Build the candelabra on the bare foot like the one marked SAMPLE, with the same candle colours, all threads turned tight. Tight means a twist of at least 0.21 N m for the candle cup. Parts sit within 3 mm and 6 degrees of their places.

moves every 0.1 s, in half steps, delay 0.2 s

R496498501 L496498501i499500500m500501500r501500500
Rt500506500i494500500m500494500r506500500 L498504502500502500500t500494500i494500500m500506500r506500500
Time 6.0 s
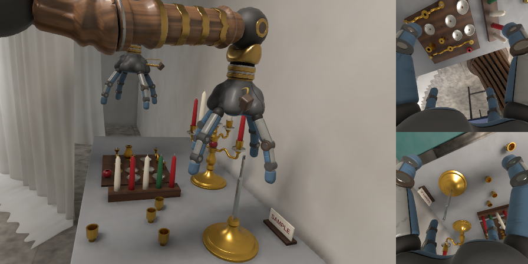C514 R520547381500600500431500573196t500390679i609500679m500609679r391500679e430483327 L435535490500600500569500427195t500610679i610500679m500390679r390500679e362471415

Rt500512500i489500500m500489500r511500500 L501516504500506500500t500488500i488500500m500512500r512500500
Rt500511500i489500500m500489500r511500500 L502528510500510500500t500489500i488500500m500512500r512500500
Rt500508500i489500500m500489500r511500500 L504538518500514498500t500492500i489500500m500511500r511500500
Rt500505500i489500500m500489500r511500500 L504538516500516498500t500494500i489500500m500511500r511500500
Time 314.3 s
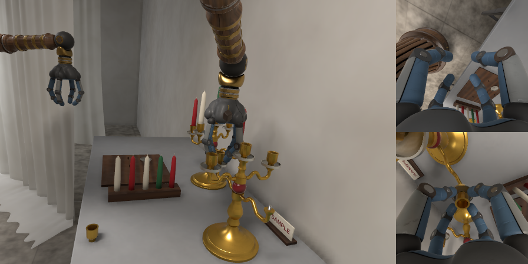C514 R522562431500600501430499571039t500471679i529500679m500529679r471500679e482449343 L341553548500600500496500600059t500540679i539500679m500461679r461500679e237493546

R498498498502406498500
R498498498502406500500e501504504
R498500498500406500500
R498498500500406498500e502500508
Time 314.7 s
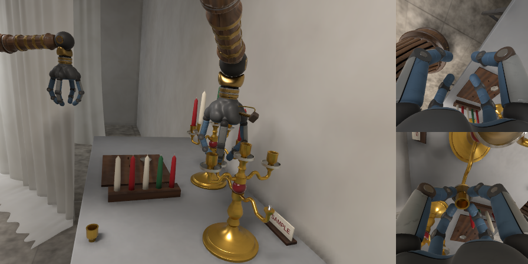C514 R522562431500600501400500506039t500471679i529500679m500529679r471500679e482449343 L341553548500600500496500600059t500540679i539500679m500461679r461500679e237493546

R498498498500408498500
R498496498500420500500
R498498498502454500500e500504502
R498498498502486500500
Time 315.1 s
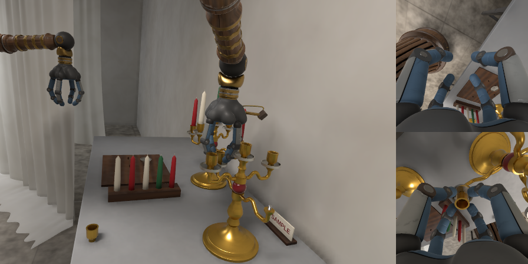C514 R522562431500600500421500439039t500471679i529500679m500529679r471500679e482449343 L341553548500600500496500600059t500540679i539500679m500461679r461500679e237493546

hold
hold
R500498500500504500500t500505500i495500500m500495500r504500500
R500498500500506500500t500506500i494500500m500494500r505500500
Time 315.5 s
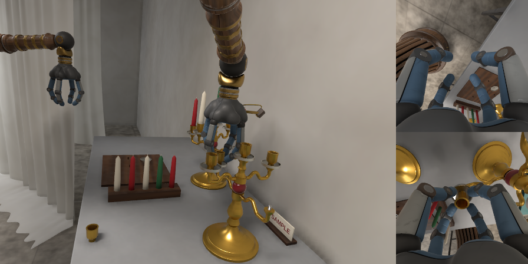C514 R522562430499600501435500424039t500471679i529500679m500529679r471500679e482450342 L341553548500600500496500600059t500540679i539500679m500461679r461500679e237493546

R498500498500508500500t500506500i494500500m500494500r506500500
R498500498500518500500t500506500i494500500m500494500r506500500
R498498498500548500500t500501499i494500499m500494499r506500499e501498506
R498498498500578500500t500500499i499500499m500498499r503500499
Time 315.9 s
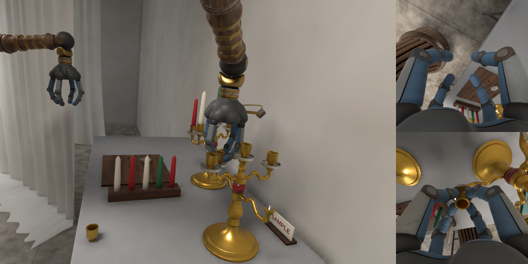C514 R522562431499600501432500426028t500477679i524500679m500524679r475500679e482450343 L341553548500600500496500600059t500540679i539500679m500461679r461500679e237493546

R498498498498590500500t500506497i493500496m500493496r506500497e502502508
R500498500500592500500t500510496i487501494m499488494r511500494
R500498500500592500500t500513494i483501491m499484491r516500491e501502506
R498498498500594502500m499483491r515499492e502498508
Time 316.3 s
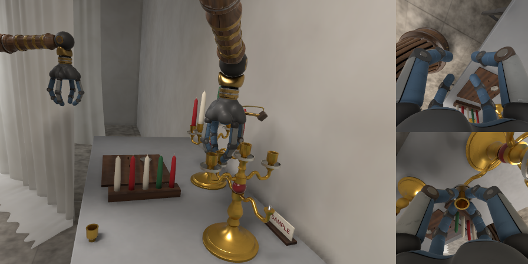C514 R522562431500600501405500469026t500477679i523499680m501523680r477500679e482450343 L341553548500600500496500600059t500540679i539500679m500461679r461500679e237493546

R498498500500594502500
R498496500500592500500e502498508
R500496500498592500500
R500498500498594500500e502500510
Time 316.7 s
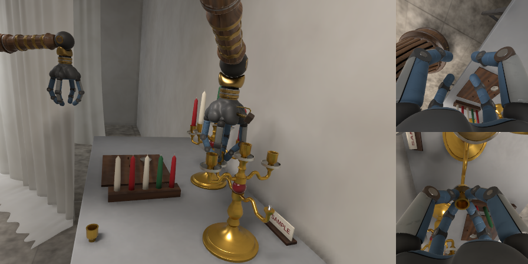C514 R522562431499600501408499540024t500479679i522500679m500522679r478501679e482450343 L341553548500600500496500600059t500540679i539500679m500461679r461500679e237493546

R500496500500594500500
R500496500500592500500e501498506
R500498500500592502500
R500496500500594500500e501502506
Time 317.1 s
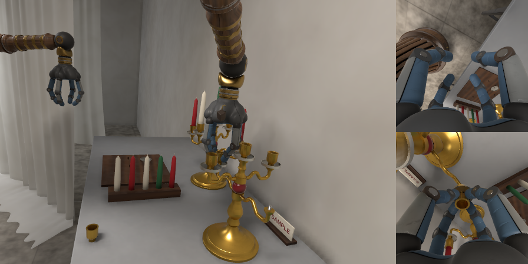C514 R522562430500600500458500591024t500479679i522500679m501522679r478500679e482449343 L341553548500600500496500600059t500540679i539500679m500461679r461500679e237494546

R500496500500594500500e501498506
R500498502500592500500
R502496502502592500500e501498506
R502496500502594500500
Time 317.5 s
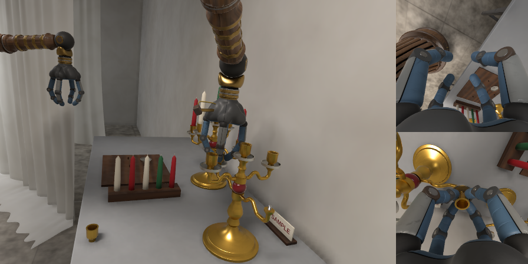C514 R522562430500600500528500596024t500479679i522500679m500522679r478500679e482448344 L341553548500600500496500600059t500540679i539500679m500461679r461500679e237494546

R502498500500594500500e501500506
R502496502500594500500
R502496502500594500500e502498508
R502498502502592500500
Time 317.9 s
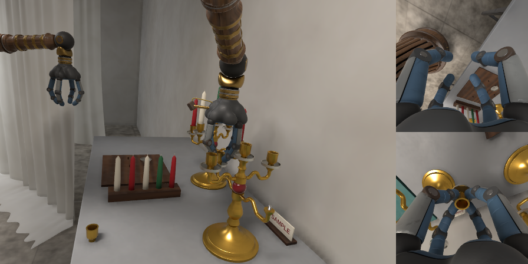C514 R522562431500600500584500554024t500478679i522499679m500522679r478500679e482448344 L341553548500600500496500600059t500540679i539500679m500461679r461500679e237493546

R502498500502592500500e504498507
R502496500500594500500
R502496500500594500500e504500507
R502498502500592500500e501498504
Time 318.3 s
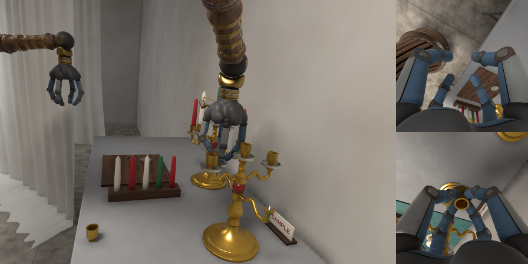C514 R522562431499600501599501485024t500478679i522500679m500521679r478499679e482447344 L341553548500600500496500600059t500540679i539500679m500461679r461500679e237493546

R502498500500592500500e502498510
R502496500500594498500i486501493m501485492r516499492
R502496502500594498500e502498508
R502498502502592500500e502494510
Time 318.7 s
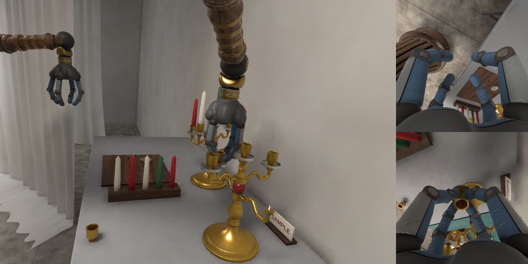C514 R522562431499600500564501424024t500478679i521500679m499522679r477499679e483446345 L341553548500600500496500600059t500540679i539500679m500461679r461500679e237493546

R502498502502580500500
R502496500500546500500
hold
hold
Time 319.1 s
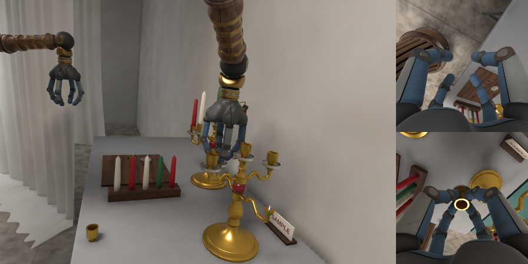C514 R522562431499600501502501400024t500479679i521501679m499522679r477500679e483445345 L341553548500600500496500600059t500540679i539500679m500461679r461500679e237493546

hold
R502496500502496498500t500507497i491499496m501489495r511500495
R502496500502492498500t500502499i498500499m500497499r503500499
R502498500500482498500t500499500i501500500m500501500r499500500
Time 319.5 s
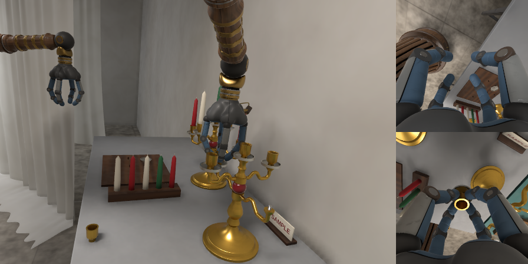C514 R522562431499600500495500400024t500479679i521501679m499522679r477500679e483445346 L341553548500600500496500600059t500540679i539500679m500461679r461500679e237493546

R502498500500468500500t500499500i501500500m501501500r499500500
R500498500502442500500t500498499i502500499m501502499r499500499e501504504
R498498498502418498500t500497500i503500500m501502499r499501499
R498498498500410498500t500494500i507499500m501505499r495501499e501506506
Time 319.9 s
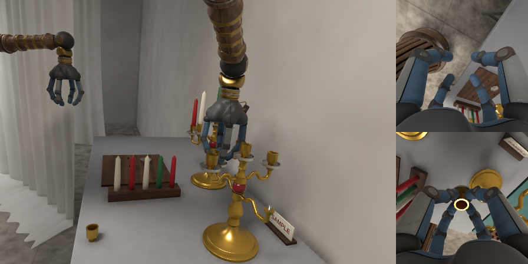C514 R523562431499600500509501400028t500477679i522501679m498525680r474499680e483446345 L341553548500600500496500600059t500540679i539500679m500461679r461500679e237493546

R500498498500408500500r496502499
R500498498500408500500m501503500r497501500e501508504
R497500497500410500500r500501500
R498498498502410498500r501500500e503506503
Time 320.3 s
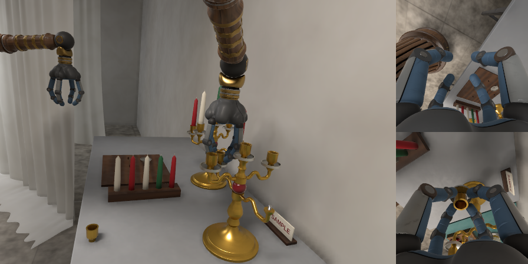C514 R523562431500600501569501427037t500472679i527501679m499529679r471500679e483447345 L341553548500600500496500600059t500540679i539500679m500461679r461500679e237493546

R498498498502408498500
R498498498500408500500e501506506
R498498498500410500500
R498498498500410500500e501504506
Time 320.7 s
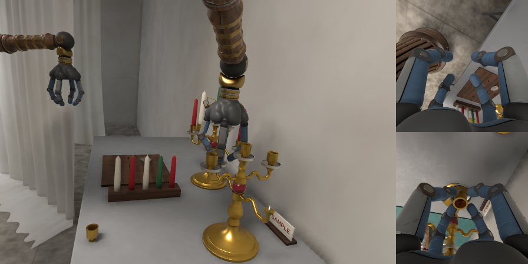C514 R523562431500600501599500490039t500471679i529500679m500530679r470500679e482447344 L341553548500600500496500600059t500540679i539500679m500461679r461500679e237494546

R498498498500410500500
R498498500500410498500e502504508
R498500498500408498500
R498498498502408500500e500504502
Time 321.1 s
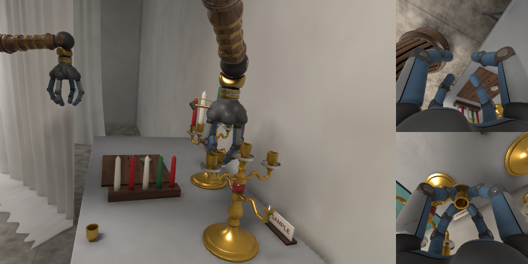C514 R523562431499600501583500556039t500471679i529500679m500530679r471500679e482448344 L341553548500600500496500600059t500540679i539500679m500461679r461500679e237494546

R498498498502410500500
R498498498500410498500e501504506
R496498499500408498500
R498498500500408500500e502506508
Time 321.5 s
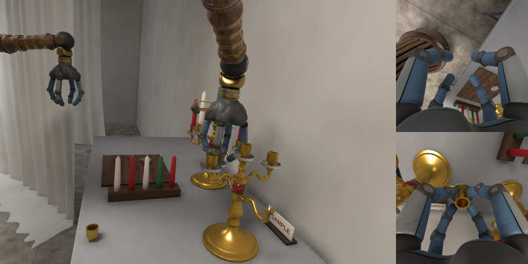C514 R523562431500600501526499597039t500471679i529500679m500530679r471500679e482449343 L341553548500600500496500600059t500540679i539500679m500461679r461500679e237494546

R498498498500410500500
R498498498500410498500e502500508
R498498498502410498500
R498498498502408500500e501502504
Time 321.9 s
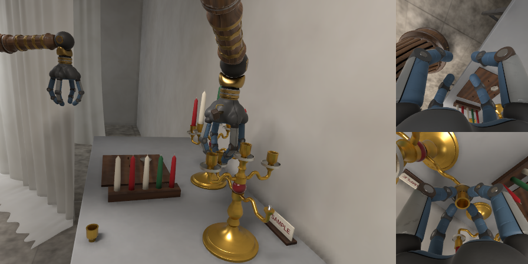C514 R522562431499600501457499590039t500471679i529500679m500530679r471500679e482449343 L341553548500600500496500600059t500540679i539500679m500461679r461500679e237494546

R497500497500408500500
R500498498500410498500
R498498500500410498500e502502508
R498498498502408498500
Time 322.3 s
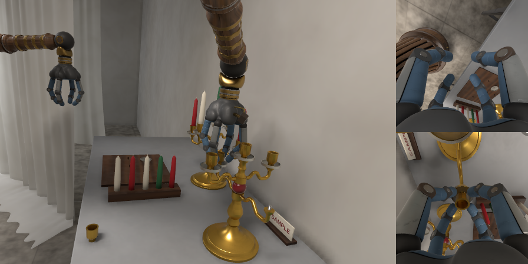C514 R522562431499600501408499540039t500471679i529500679m500530679r471500679e482449343 L341553548500600500496500600059t500540679i539500679m500461679r461500679e237493546

R498496498502408500500e500504502
R498498498500410500500
R498498498500410498500e501504506
R498500498500422498500
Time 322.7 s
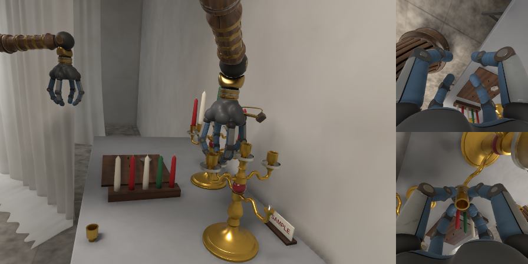C514 R522562431499600501404500471039t500471679i529500679m500530679r471500679e482450343 L341553548500600500496500600059t500540679i539500679m500461679r461500679e237493546

R498498498500456500500e502500508
hold
hold
hold
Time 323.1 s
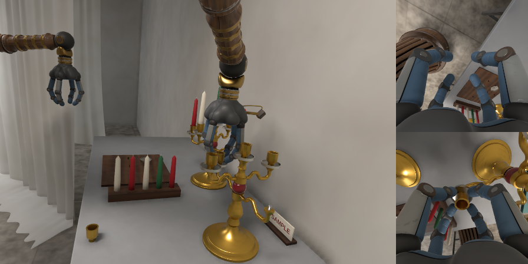C514 R522562431499600500433500426039t500471679i529500679m500530679r471500679e482450343 L341553548500600500496500600059t500540679i539500679m500461679r461500679e237493546

R500498498502502500500t500504500i496500500m500496500r504500500
R500498500502504500500t500505500i495500500m500495500r505500500
R498498500500508500500t500506500m500495500r505500500
R498498500500518500500t500505500i495500500m500495500r505500500
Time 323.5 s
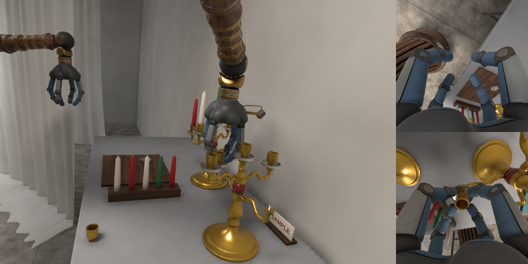C514 R522562431499600501433500426038t500472679i528500679m500529679r471500679e482450343 L341553548500600500496500600059t500540679i539500679m500461679r461500679e237493546

R498498498500548500500t500505500i495500500m500495500r505500500e501498506
R498498498498578500500t500500499i499500500m500499500r503500500
R498498498498590500500t500504498i495500497m500494497r506500497e502502508
R498498498500592500500t500508496i489500494m500489494r511499494
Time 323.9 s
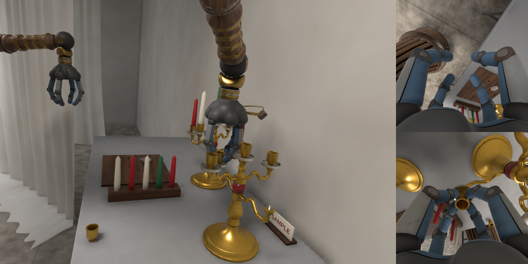C514 R522562431499600501420500441027t500478680i524500680m500524680r476500680e482450343 L341553548500600500496500600059t500540679i539500679m500461679r461500679e237493546

R500498498500594500500t500511494i485501491m500484491r514499491e501498506
R500496498500594500500i485501492r514499492
R498496500500594500500r513499493e501502506
R498496500500594502500t500509495i486500493e502498508
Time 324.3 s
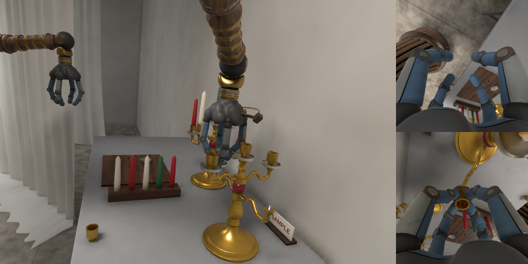C514 R522563431500600501400500507025t500479679i522500678m500523679r478501679e482450343 L341553548500600500496500600059t500540679i539500679m500461679r461500679e237493546

R500494500500592502500
R500496500500592500500
R500496500500592500500i486501493m499486493e501498506
R500494500500592500500
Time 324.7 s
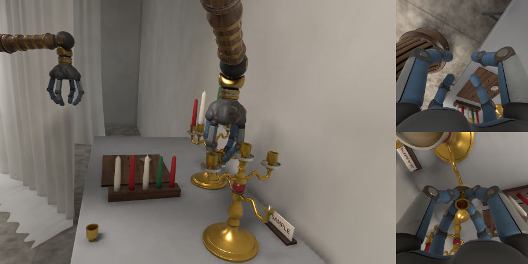C514 R522563430499600501430499571024t500479678i522500678m500523679r478501678e482449343 L341553548500600500496500600059t500540679i539500679m500461679r461500679e237493546

R500494500500594500500e502498508
R500496502500594502500
R500496502500592502500e502498508
R500494500500592500500
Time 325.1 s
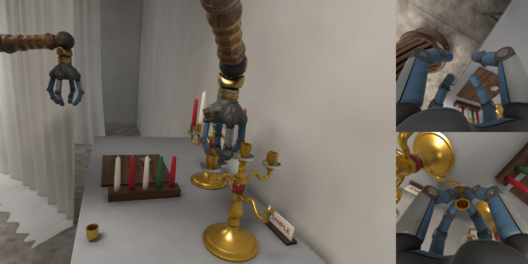C514 R522563430500600501495499600025t500479678i522500679m500523679r478500678e482449343 L341553548500600500496500600059t500540679i539500679m500461679r461500679e237493546

R500494502500594500500e501496506
R502494502500594500500
R502494500500594500500
R502494500500594500500e501496506
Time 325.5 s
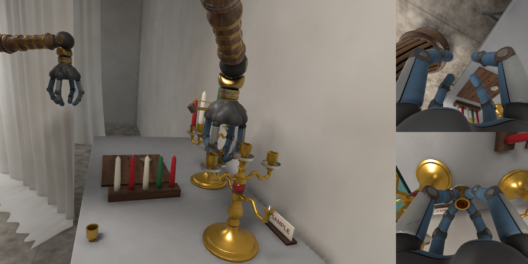C514 R522563431499600501562500579024t500478679i522499678m500522678r478500678e482448344 L341553548500600500496500600059t500540679i539500679m500461679r461500679e237493546

R502494502500592500500
R502494502500592500500e501496506
R502494502500594500500i486503493m500488494r513500494
R502494500500594500500e503498505
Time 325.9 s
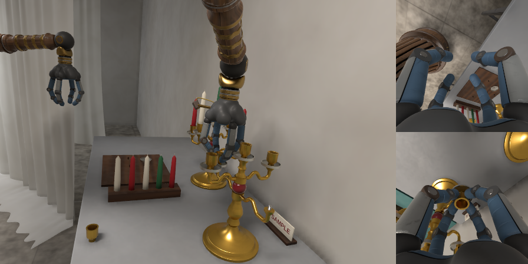C514 R522563431499600500598501518024t500478679i522499678m500522678r478499678e482448344 L341553548500600500496500600059t500540679i539500679m500461679r461500679e237493546

R502494500500592498500
R502494500500592498500e499498506
R502494500500594500500t500511495i488501493r514500492e502496510
R502494500500594500500
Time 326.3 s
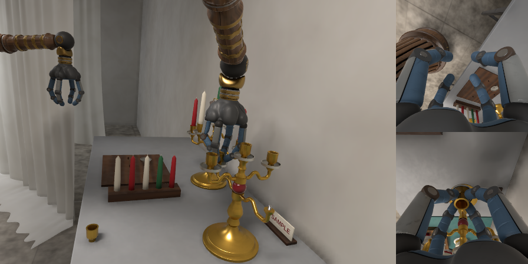C514 R522563431499600500586501449024t500478679i521500678m499522678r477499679e482447345 L341553548500600500496500600059t500540679i539500679m500461679r461500679e237493546

R502494500500592498500e502496508
R502494500502592498500
R502494500502582500500e502492508
R502494500500546500500i488499494m503487493
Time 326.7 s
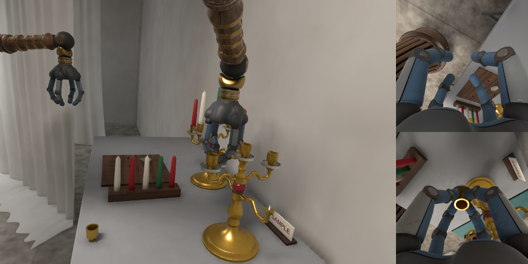C514 R522563431499600500531500405024t500478679i521500678m498522679r477499679e483446345 L341553548500600500496500600059t500540679i539500679m500461679r461500679e237493546

hold
hold
R502494500502496498500t500509495i489499494m502488493r513500493
R502494500502490498500t500504498i495500497m501494497r506500497
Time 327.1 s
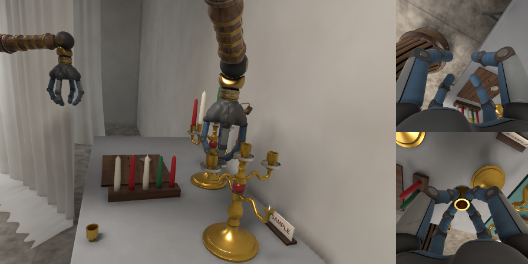C514 R522563431499600501493500400024t500479679i521501678m499523679r477500678e483445346 L341553548500600500496500600059t500540679i539500679m500461679r461500679e237493546

R502494500500482500500t500499500i501500500m500500501r499500500
R502494500500468500500m501501500
R500496498500440500500t500498500i502500500m501501500r499500500
R498498498500416498500t500498500i503500500m501501499r499501499e501508504
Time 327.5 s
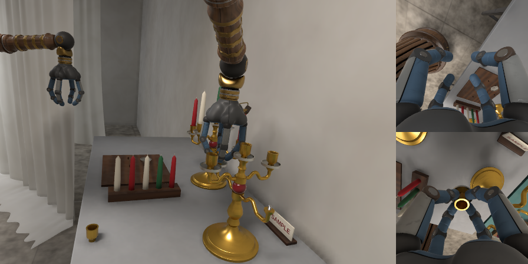C514 R522563431499600501499501400026t500478679i521501678m498524679r476499679e483445346 L341553548500600500496500600059t500540679i539500679m500461679r461500679e237493546

R498498498502408498500t500496500i504500500m500503499r498501499
R500498498502406500500t500494500i505499501m501504500r496501499e501508504
R499498496500406500500t500496500i504499501
R498498498500406498500t500498500i503499501r498500500e503506505
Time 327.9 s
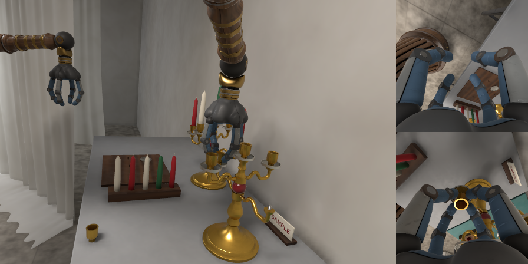C514 R523562431500600501554501416031t500475679i524501678m499526679r473500679e482446345 L341553548500600500496500600059t500540679i539500679m500461679r461500679e237493546

R496500499500406500500
R498498498500406500500r501500500e501504504
R498498498500406500500i501500500
R498498498500406500500e501508506
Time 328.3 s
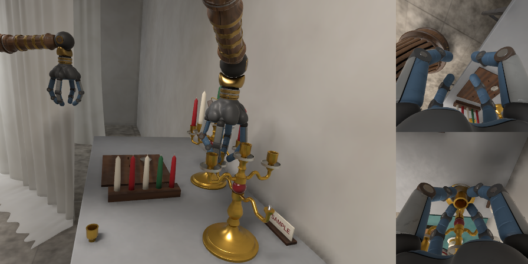C514 R522562431500600501596501473038t500471679i528500679m500529679r470500678e482447344 L341553548500600500496500600059t500540679i539500679m500461679r461500679e237493546

R498498498502408500500e501502504
R498498498502408498500
R498498498500406498500
R498498498500406500500e501506506
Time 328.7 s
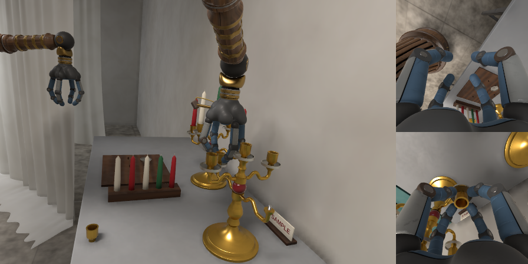C514 R522562431499600501590500544038t500471679i529500679m500529679r471500678e482448344 L341553548500600500496500600059t500540679i539500679m500461679r461500679e237493546

R498498498500406500500
R498498500500406498500e502504508
R498500500502406498500
R498498498502406500500e500506502
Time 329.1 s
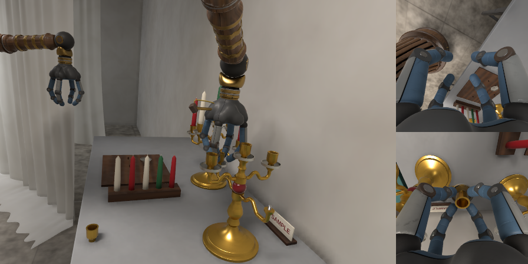C514 R522562430499600501538500593038t500471679i529500679m500529679r471500678e482449343 L341553548500600500496500600059t500540679i539500679m500461679r461500679e237493546

R497498497500406500500
R500498498500406498500e502498508
R498498498500406498500
R498496500500406498500e502502508
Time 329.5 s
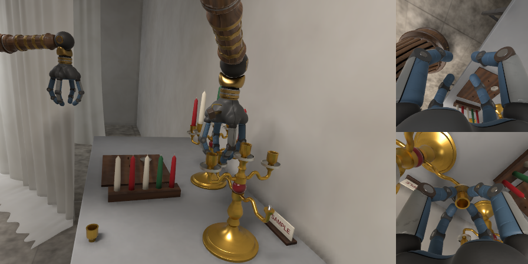C514 R522562431499600501466499594038t500471679i529500679m500529679r471500678e482449343 L341553548500600500496500600059t500540679i539500679m500461679r461500679e237493546

R498498498500408500500
R498498498502408500500e500506502
R498500498502406500500
R498498498500406498500e502502508
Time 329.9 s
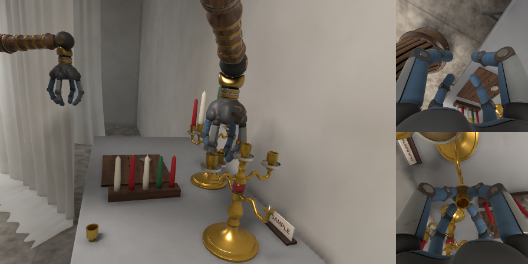C514 R522562431499600500412499548038t500471679i529500679m500529679r471500678e482449343 L341553548500600500496500600059t500540679i539500679m500461679r461500679e237493546

R498498498500406498500
R498498498502406498500e501500504
R498498498502406500500
R498498498500406500500e501504506
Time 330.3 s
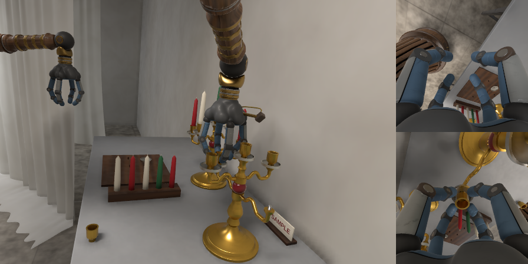C514 R522562431500600501403500477038t500471679i529500679m500529679r471500678e482450343 L341553548500600500496500600059t500540679i539500679m500461679r461500679e237493546

R498500498500420498500
R498498498500456498500
R498496498500486500500
hold
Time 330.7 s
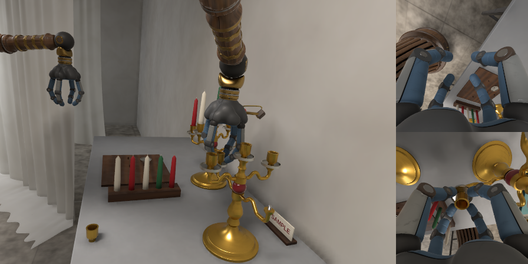C514 R522563431500600501439500420038t500471679i529500679m500529679r471500678e482450343 L341553548500600500496500600059t500540679i539500679m500461679r461500679e237494546

hold
R498498498500504500500t500504500i496500500m500496500r503500501
R500498498500506500500t500505500i495500500m500495500r504500501
R500498500500510500500t500505500i495500500m500494500r505500500
